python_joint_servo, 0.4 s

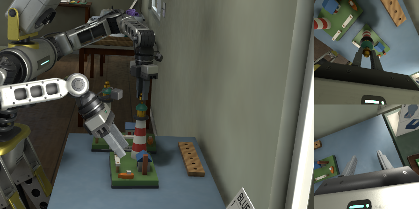R joints 66 87 -59 120 -106 63 31, 461 -369 252, 61 5 -79, 9 -100 0, 60. L joints 117 31 -108 98 -68 84 107, 439 116 270, 0 0 -100, 70 -71 0, 24. Torso joints 392. Base. Camera 680 -1564 728, -10 96 -28, 99 13 6
right.servo_j([1.148, 1.525, -1.027, 2.101, -1.853, 1.101, 0.545])
right.gripper.move(0.060)
left.servo_j([2.046, 0.545, -1.887, 1.713, -1.179, 1.466, 1.864])
left.gripper.move(0.024)
torso.move(0.392)
base.move(0.000, 0.000, 0.000)

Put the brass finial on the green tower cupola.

left.servo_j([2.030, 0.545, -1.895, 1.725, -1.195, 1.447, 1.874])
left.gripper.move(0.000)
